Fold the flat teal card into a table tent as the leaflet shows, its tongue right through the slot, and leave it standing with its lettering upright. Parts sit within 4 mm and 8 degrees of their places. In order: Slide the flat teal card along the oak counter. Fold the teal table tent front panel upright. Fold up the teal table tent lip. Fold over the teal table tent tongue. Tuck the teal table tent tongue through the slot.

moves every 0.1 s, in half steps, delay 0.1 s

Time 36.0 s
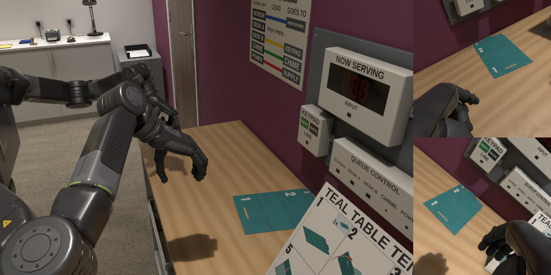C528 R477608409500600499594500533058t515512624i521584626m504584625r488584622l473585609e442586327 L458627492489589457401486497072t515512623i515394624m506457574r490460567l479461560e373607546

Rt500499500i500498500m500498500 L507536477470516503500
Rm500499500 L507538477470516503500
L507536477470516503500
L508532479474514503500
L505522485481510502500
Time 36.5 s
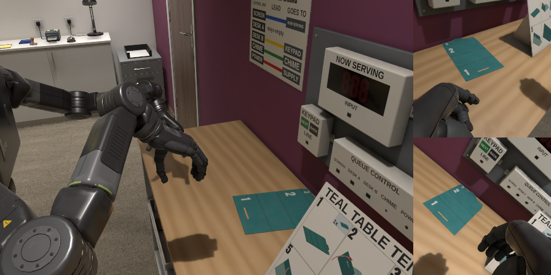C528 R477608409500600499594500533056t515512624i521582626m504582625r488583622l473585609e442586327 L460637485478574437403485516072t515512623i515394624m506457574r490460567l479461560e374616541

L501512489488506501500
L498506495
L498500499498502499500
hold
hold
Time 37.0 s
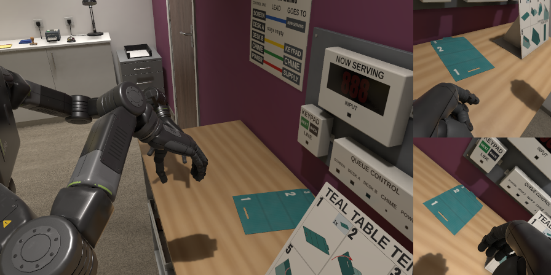C528 R477608409500600499594500533056t515511624i521582626m504582625r488583622l473585609e442586327 L461640483474569432403485522072t515512623i515394624m506457574r490460567l479461560e375619538

hold
hold
R497496501 L497496501
hold
R496496500
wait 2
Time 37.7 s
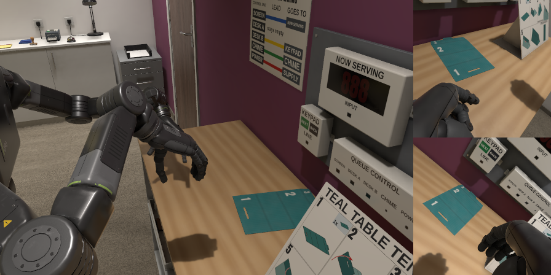C528 R477608409500600499594500533056t515511624i521582626m504582625r488583622l473585609e442586327 L461639483474569432403485522072t515512623i515394624m506457574r490460567l479461560e375619538

hold
R499498502502500501500
R500500509505502503500
R499502520511504505500
R500502531519506507500e504504506
R502502541526508510500e504504506
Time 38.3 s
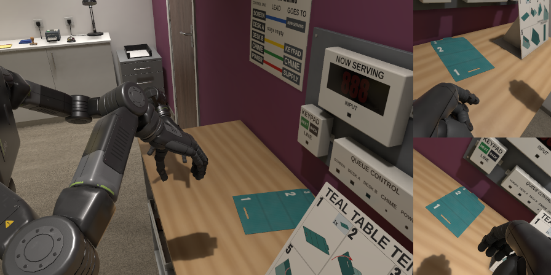C528 R477608412497600505595501532056t515511624i521582626m504582625r488583622l473585609e442587328 L461639483474569432403485522072t515512623i515394624m506457574r490460567l479461560e375619538

R504502551533512514500e506508512
R503502562540516519500e506514514
R504500571548518525500e507516517
R505496576552522530500e507516517
R510490580558526537500e508518520
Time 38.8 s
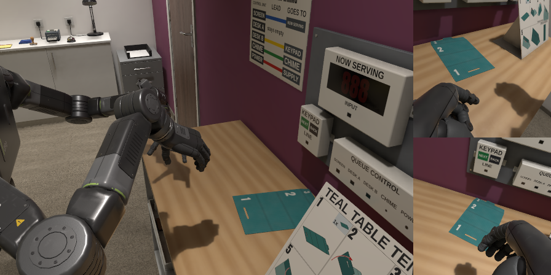C528 R478609429483590540597509520056t515511624i521582626m504582625r488583622l473585609e444589331 L461639483474569432403485522072t515512623i515394624m506457574r490460567l479461560e375619538

R513484584562528541500e507520523
R517480584568530548500e507524523
R522472582570534554500e506526525
R530470575572536562500e507528528
R538464568576536568500e506528529
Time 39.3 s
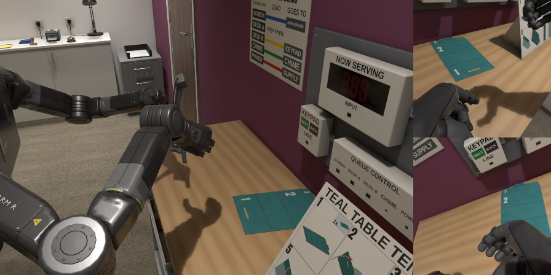C528 R482602453472541587590543509056t515511624i521582626m504582625r488583622l473585609e446595337 L461639483474569432403485522072t515512623i515394624m506457574r490460567l479461560e375619538

R546466556575536574500e503532530
R556466545578536578500e502532532
R565470531581536586500e501530534
R567476522581532599500e503524535
R569480513581526608500e505518536
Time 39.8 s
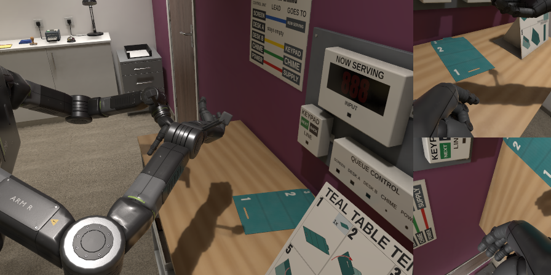C528 R498591466503462593547582532056t515511624i521582626m504583625r488583622l473585609e447602346 L461639483474569432403485522072t515512623i515394624m506457574r490460567l479461560e375619538

R575492505581524613500e507516537
R580496499585522614500e507516541
R581496493590522613500e506516543
R579506487593522610500e503514548
R577524484594524608500e502516550
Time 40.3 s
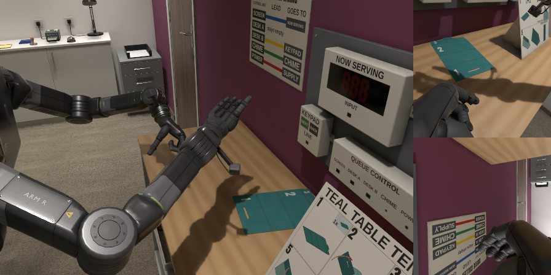C528 R522588465573447543482546587056t515511624i521582626m504583625r488583622l473585609e448607356 L461639483475569432403486522072t515512623i515394624m506457574r490460567l479461560e375619538

R569540482595524602500e502516550
R562558481592526598500e501514547
R551566482588526589500e498512546
R539574483582528582500e497510543
R526578484577530575500e496510540
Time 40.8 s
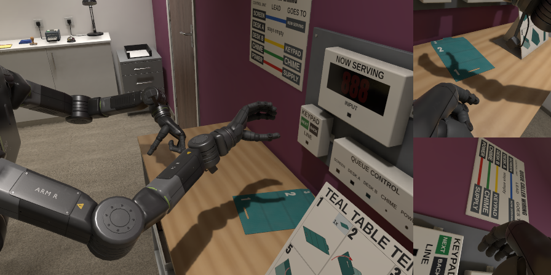C528 R540605459599514502504455589056t515511624i521582626m504583625r488583622l473585609e449610369 L461639483474569432403486522072t515512623i515394624m506457574r490460567l479461560e375619538

R515580487570532567500e497510539
R507576490564532560500e496508536
R499572493557532552500e497506534
R495564493549530546500e497504530
R491556496541528540500e496504527
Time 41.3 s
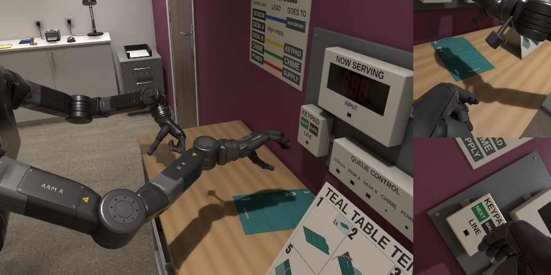C528 R542628456576565501558431543056t515511624i521582626m504583625r488583622l473585609e447613378 L461639483474569432403486522072t515512623i515394624m506457574r490460567l479461560e375619538

R489546495535526533500e496502522
R488538497525520526500e498500519
R491528496517516519500e497500514
R492516498512510512500e499500511
R495506497
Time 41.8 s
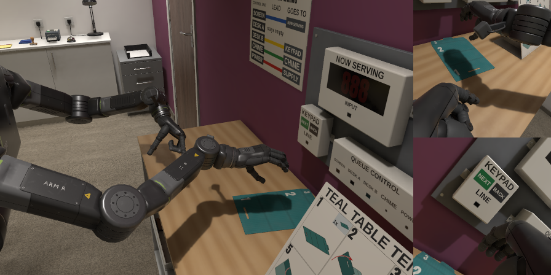C528 R540640456558581507580442513056t515511624i521582626m504583625r488583622l473585609e447613383 L461639483474569432403486522072t515512623i515394624m506457574r490460567l479461560e375619538

R497500496502502501500
R499498497
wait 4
R499496497
hold
hold
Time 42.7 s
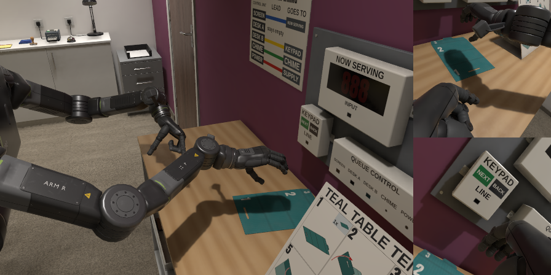C528 R539640456557582508581443511056t515511624i521582626m504583625r488583622l473585609e446614383 L461639483474569432403486522072t515512623i515394624m506457574r490460567l479461560e375619538

hold
R500536496
R502574492
R500596491
R499588493
R498572495
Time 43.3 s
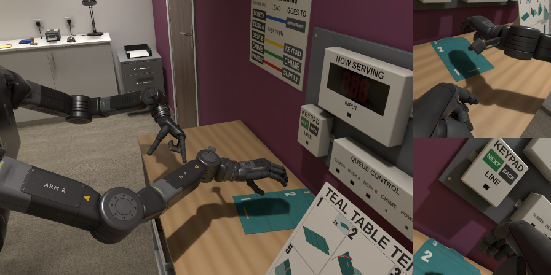C528 R540653455557582508581443511056t515511624i521582626m504583625r488583622l473585609e444617386 L461639483474569432403485522072t515512623i515394624m506457574r490460567l479461560e375619538

R499548497
R498530499
R496518498
R489504495
R478504490e499508475
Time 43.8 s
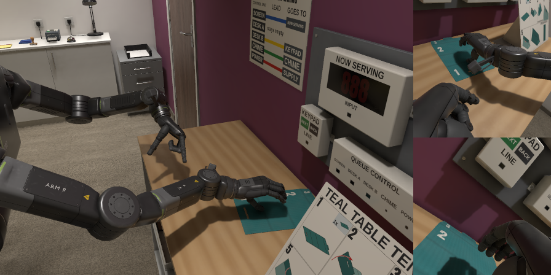C528 R540665454557582508581443511055t515512624i521582626m504583625r488583622l473585609e441620391 L461639483475569432403486522072t515512623i515394624m506457574r490460567l479461560e375619538

R460502485 L499498497
R442500478t500496500
R432500476t500495500
R430500475t499494500
R429500477t499494500
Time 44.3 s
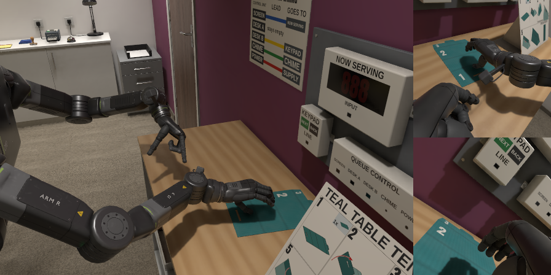C528 R529666451557582508581442511053t516514624i521582626m504583625r488583622l473585609e438626379 L461639483474569432403486522072t515512623i515394624m506457574r490460567l479461560e375619538

R429502477t499494500e481520448
R431502478t499494500
R429502477499500502500t499494500 L503500495
R429502477t499493500 L512516479
R431502478 L525534463
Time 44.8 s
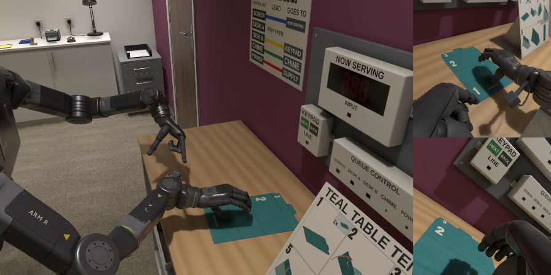C528 R511665445557582508581442511054t515513624i521582626m504583625r488583622l473585609e432632366 L461639483474569432403486522072t515512623i515394624m506457574r490460567l479461560e375619538

R432502476t499492500e476512462 L533544454
R432502476e478510463 L535546450
R429502477e475512465 L534544452
R428504478e474512467 L532544453
R428504478 L533542454
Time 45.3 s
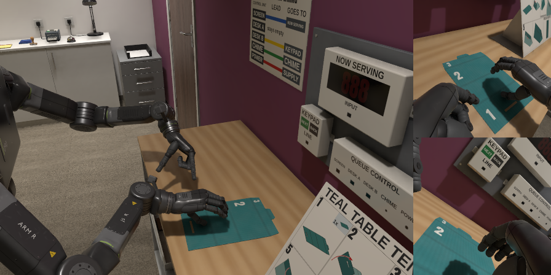C528 R494665440557582508581442511055t515512624i521582626m504583625r488583622l473585609e426635356 L469651472474569432404485522072t515512623i515394624m506457574r490460567l479461560e383623528

R429504477t500492500 L530540457
R427504476 L524532465
R433504478 L515520478503500499500
R456504485 L507508490
Rt499491500
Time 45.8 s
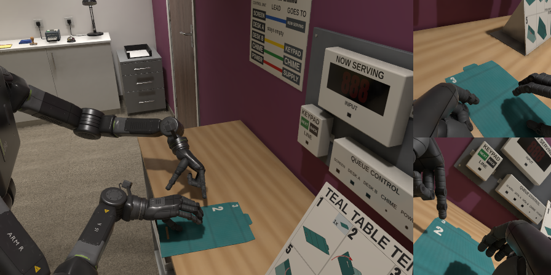C528 R477665434557582508581443511055t516512624i521582626m504583625r488583622l473585609e418638349 L476660462474569433404485522072t515512623i515394624m506457574r490460567l479461560e390625518

R495504497
Rt498491500 L498498499
R496500498 L498502499500498500500
R496484498e510492498 L496516494500492500500
R494468499t498491500 L495530491500486500500
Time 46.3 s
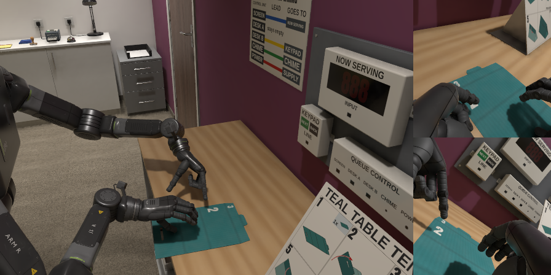C528 R474665434557582508581443511057t515511624i521582626m504583625r488583622l473585609e417638348 L477661462475569433403485521072t515512623i515394624m506457574r490460567l479461560e390625518

R475468497500496500500t499497500 L495534491498488499500
R452482494500492500500t501505500 L498530495
R439492493500490500500t501507500 L499524497500500500500
R435494491500490500500e481500475 L499518497
R422508487e471506477 L497510501
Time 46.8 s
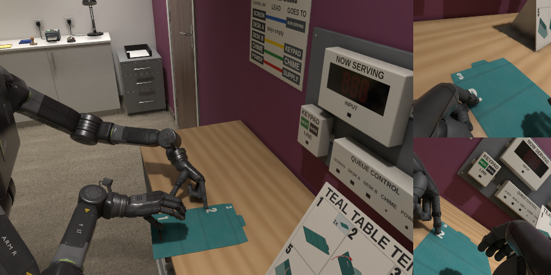C528 R464660433556582511581443515058t515509624i521582626m504583625r488583622l473585609e416638344 L477669460479569431402485515072t515512623i515394624m506457574r490460567l479461560e387629516

R410526483e458514482
R435548486t500501500e461516488
R476562495e478510496
R516552503 Li498501500
R538532509
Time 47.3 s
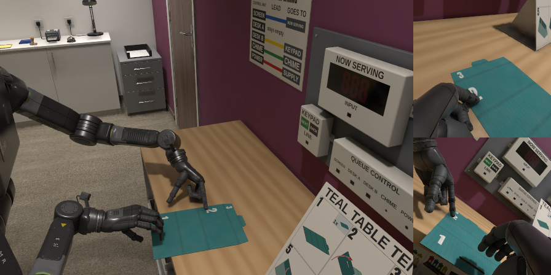C528 R450670430556582512580443517057t515511624i521582626m504583625r488583622l473585609e408640340 L477670460480569431402486515072t515512623i517393624m506457574r490460567l479461560e387629516

R548506510 Li497501500
R546484511 L498504499
R532454507 Li497501500
R515430505e527486500 Li497501500
R516414503e532482502
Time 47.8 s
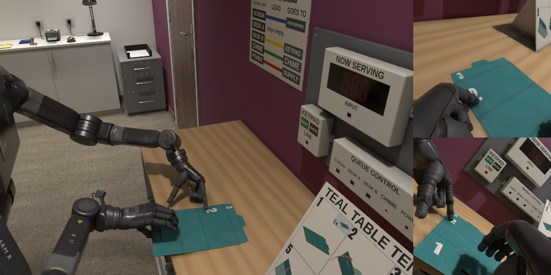C528 R461667432555582512581443517057t515511624i521582626m504583625r488583622l473585609e412639343 L477670460480569431402486515072t515512623i516394624m506457574r490460567l479461560e387629515

R524414505e534482508
R537416507e537482511
R544422510e540480515
R548432512e539480517 Li497501500
R540450508
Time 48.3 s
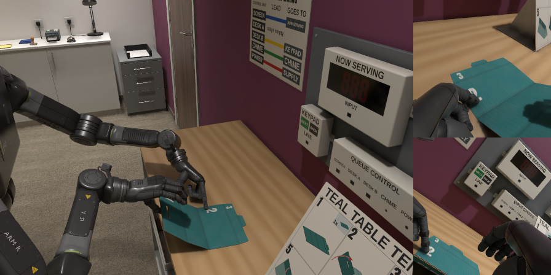C528 R469646434556582512581443517057t515511624i521582626m504583625r488583622l473585609e421634345 L477670460480569431402487515072t515512623i515394624m506457574r490460567l479461560e387629515

R502498501t500501500
R461542492
R444576488
R446588487e456522481 L495502502
R461592492e465516485 L495486502
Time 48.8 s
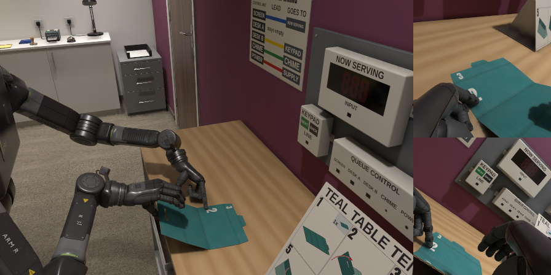C528 R465653433556582512581443517057t515511624i521582626m504583625r488583622l473585609e419636344 L477669460480569431402487515072t515512623i515394624m506457574r490460567l479461560e387629515

R476588495e470514492 L490470502
R487572498 L465462499i500501500e475496537
R494550499 L432470494i502500500e450506547
R497524501 L419490492i502499500e438514541
L427506489
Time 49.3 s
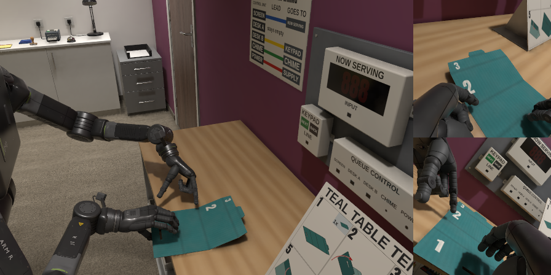C528 R460672432556582512581443517056t515511624i521582626m504583625r488583622l473585609e412639343 L467663459479569431402485515071t515512623i514395624m506457574r490460567l479461560e382629522

L457510492
hold
L500498500
hold
hold
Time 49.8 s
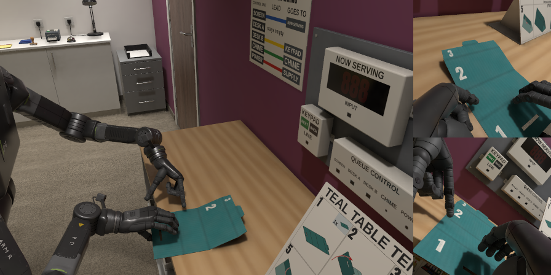C528 R460672432556582512581443517056t515511624i521582626m504583625r488583622l473585609e412639343 L460665458479569431402485515072t515512623i515395624m506457574r490460567l479461560e374631526

hold
R500498500
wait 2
R497498501 L503512499
R494496499 L507524499
R490494497 L504528497
R491490496 L501522498
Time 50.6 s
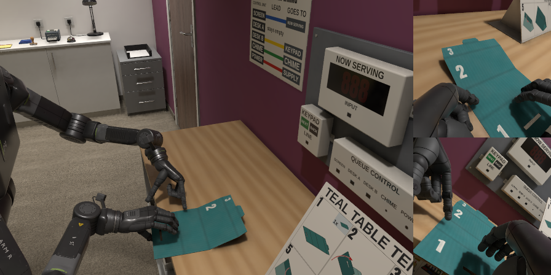C528 R460672432556582512581443517056t515511624i521582626m504583625r488583622l473585609e412639343 L461668458479569431402485515072t515512623i515395624m506457574r490460567l479461560e374632525

R495476497 L498514499
R502458501
R514444503
R526438506
R538442509497500505500e537482511
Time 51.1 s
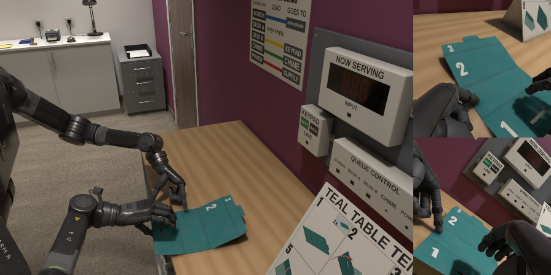C528 R460664432556582512580443517057t515511624i521582626m504583625r488583622l473585609e413638342 L461670458480569431402487515072t515512623i517394624m506457574r490460567l479461560e374633524

R546452511496500513500e546478516 Li497500500
R556462512498500519500e547478518 Li496501500
R561472512497500521500t501502500e545480522
R563482513497500521500e541480525 Li496501500
R565494514496500518500e537480525 Li496501500
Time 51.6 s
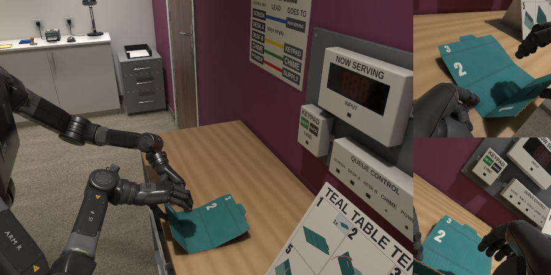C528 R472653434546588510587453518057t514510624i521582626m504583625r488583622l473585609e423633346 L461670458480569431402487515072t515512623i517394624m506457574r490460567l479461560e374633524

R562506514497500516500e529482523
R556514512498500513500t501502500e523486520 Li495502500
R545520508498500508500t501502500
R535522506
R522516504
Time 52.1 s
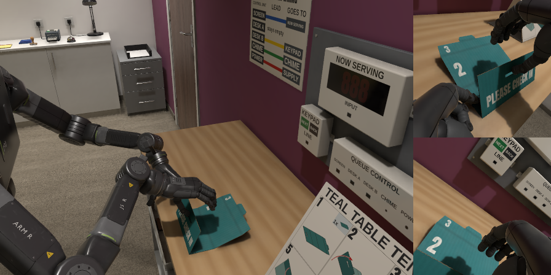C528 R487655437533594507592466520056t516511624i521582626m504583625r488583622l473585609e431629352 L461670458480569431402487515072t515512623i516394624m506457574r490460567l479461560e374633523

R513508502
R496486498499500502500t499501500 Li495502500
R485464495499500506500 Li495503500
R489448490497500514500
R503446486497500521500t499501500 Li495503500
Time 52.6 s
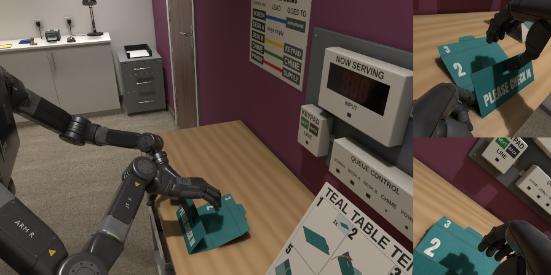C528 R488654438531595507593468520056t515512624i521582626m504583625r488583622l473585609e432629353 L461670458480569431402487515072t515512623i516394624m506457574r490460567l479461560e374633523

R532462484499500524500
R559488484503498526500t500499500
R582510482504498529500
R589526481502500528500e530468517 Li495504501
R577538484500500527500
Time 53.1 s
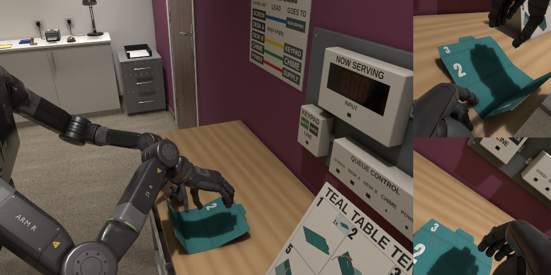C528 R498649433509599507597490521056t515512624i521582626m504583625r488583622l473585609e438622354 L461670458480569431402488515072t515512623i515394623m506457574r490460567l479461560e374633523

R556542485498500521500
R529528492498500513500
R508508497
R500498500
hold
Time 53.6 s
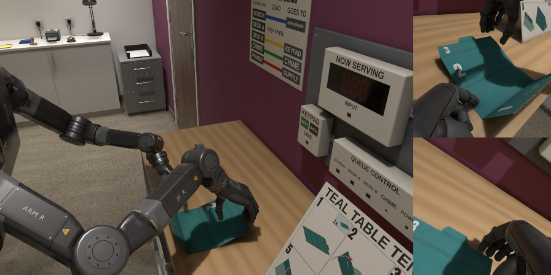C528 R510656430493600506598506521056t515512624i521582626m504583625r488583622l473585609e443618359 L461670458480569431402488515072t515512623i515395624m506457574r490460567l479461560e374633523

R502506501
R520534510500494500500
R534560517498488499500 L497508501
R515550510498490499500 L497510501
R487522500 Li495502500
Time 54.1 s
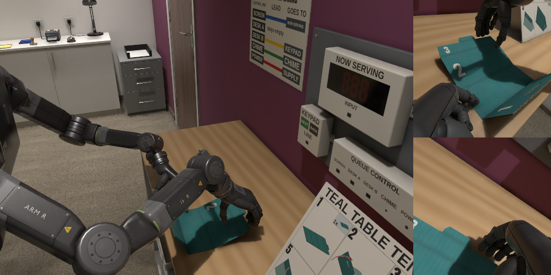C528 R514663432493600505597506525056t515512624i521582626m504583625r488583622l473585609e443619363 L462670458480569431402488515072t515512623i515395624m506457574r490460567l479461560e374633523

R473498491
R473484491 Li495500499
R475466492
R472450493 Li495500499
R462444491502500496500
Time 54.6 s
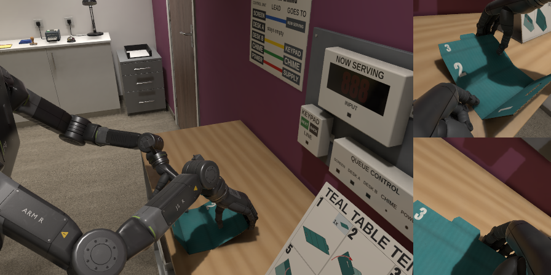C528 R509663431493600505596505526056t515512624i521583626m504583625r488583622l473585609e441620359 L462670458481569430402488515071t515512623i515396624m506457574r490460567l479461560e374633523

R452446488503500493500 L495510502
R441452485501500494500i500499499 Li495498499
R433458483500498496500e486496455
R425470481501498494500e480498450 Li495498498
R424484479503500495500i500499500 Li495498498
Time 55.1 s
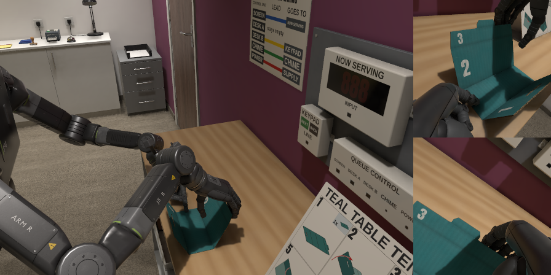C528 R496650427499600506596500527056t515512624i521583625m504583625r488583622l473585609e438619349 L462670458481569430402488515071t515512623i515396624m506457574r490460567l479461560e374633523

R427496480503500495500
R435504484502500496500
R444510486
R459508489
R484490497
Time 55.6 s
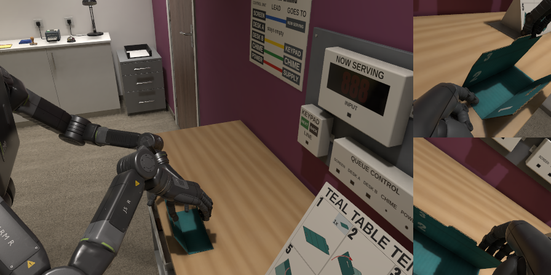C528 R478649423504600509596494526056t515511624i521582625m504583625r488583622l473585609e431622338 L462670458481569430402488515072t515512623i515394623m506457574r490460567l479461560e374633523

R509470504497500505500 Li495501500
R532450511496500509500 Li496503500
R545444513497500512500 Li496504501
R533460509 Li496505501
R512484503 Li496506501
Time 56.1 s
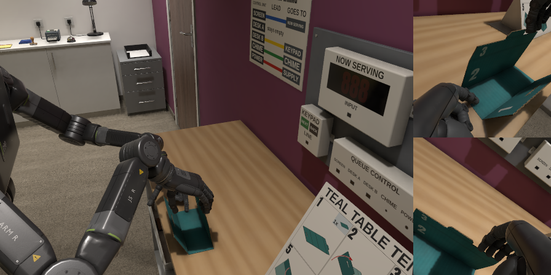C528 R481641423498600507596500526056t515511624i521582625m504583625r488583622l473585609e436618342 L462670458481569430402488515072t515512623i515395623m506457574r490460567l479461560e374633523

Li496506501
R500498500500500500500 Li496507501
Li496508501
R499498502 Li496509502
Li496510502
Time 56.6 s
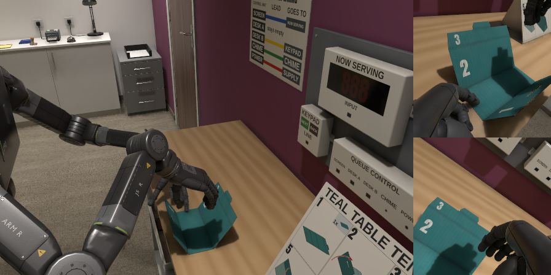C528 R483639424497600506596502526056t515511624i521582625m504583625r488583622l473585609e437617343 L462670458481569430402488515071t515512623i515396624m506457574r490460567l479461560e374633523

R503496504t500503500i500497500m500497500r500497500l500496500 Li496510502
R522492519496500503500t500509500i500491500m500491500r500491500l500491500 Li496511502
R541488535494500508500t500512500i500488500m500488500r500488500l500488500 Li496512502
R550486544491498509500t500511500i500488500m500488500r500488500l500488500
R549488541492498507500t500510500i500489500m500488500r500488500l500488500e536474560
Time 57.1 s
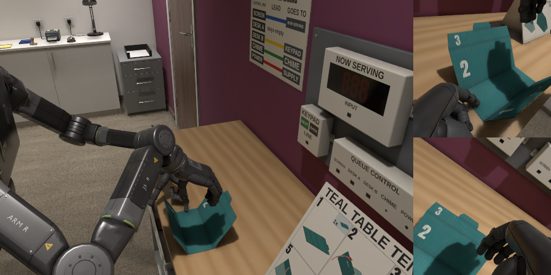C528 R487638427494600504596505526040t515519624i521573625m504574625r488575622l472576609e441616349 L462669458481569430402488515070t515512623i515399625m506457574r490460567l479461560e374633523

R546498538495500506500t500510500i500489500m500488500r500488500l500488500
R545506535496500505500t500510500i500493500m500495500r500494500l500495500
R544514537496500505500t500504500i500495500m500495500r500495500l500496500
R544514537496500503500t500504500i500497500m500497500l500498500
R544514537496500503500t500503499m500498500
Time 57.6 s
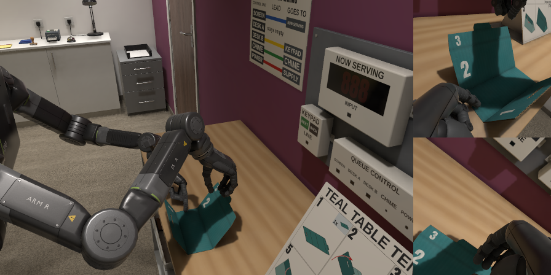C528 R500638437487599498596513527012t515533625i521559625m504561625r488560622l472562609e448611365 L462669458481569430402488515069t515512623i515401625m506457574r490460567l479461560e374633523

R540512533496500503500t501512496i500494498m500497498
R523506520t500502500i500499500m500499500
Rt500505498i500497499m500498499
Rt501508497i499496498m500497499
Rt500496502i500502501m500501501
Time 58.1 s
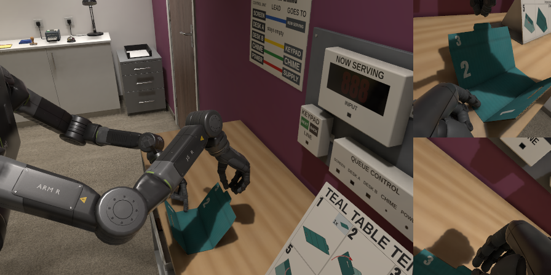C528 R508641444485599496595516526001t515540623i521555625m504557625r488558622l472560609e450608375 L462669458481569430402488515069t515512623i515401625m506457574r490460567l479461560e374633523

Rm500502501
Rt499494502
Ri500501500
hold
hold
hold
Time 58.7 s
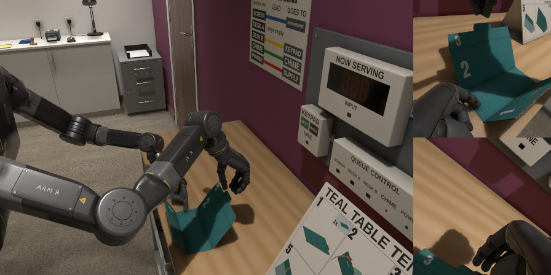C528 R508641444485599496595515526006t515536624i521557625m504558625r488558622l472560609e450608374 L462669458481569430402488515069t515512623i516401625m506457574r490460567l479461560e374633523

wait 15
Li497508501
hold
hold
hold
hold
hold
hold
hold
hold
hold
Li496509501
hold
hold
hold
hold
hold
hold
hold
hold
R507518499497502507500
R512536499496502513500 L494512499
R504534500497502510500
R493522497 L494512499
R487514496 Li496507501
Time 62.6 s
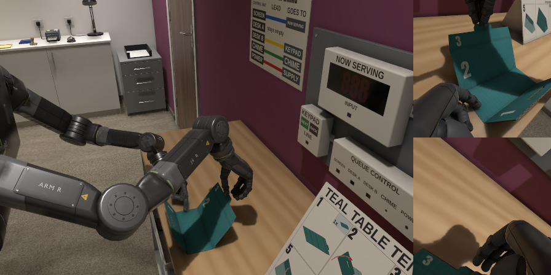C528 R509647444479598494594522525006t515536624i521557625m504558625r488558622l472560609e450608378 L463669458481569430402488515068t515512623i516402626m506457574r490460567l479461560e375633523

R491514496501500498500
R506520501504500487500
R520530505507500472500
R526538506507500468500
R526544506508500470500
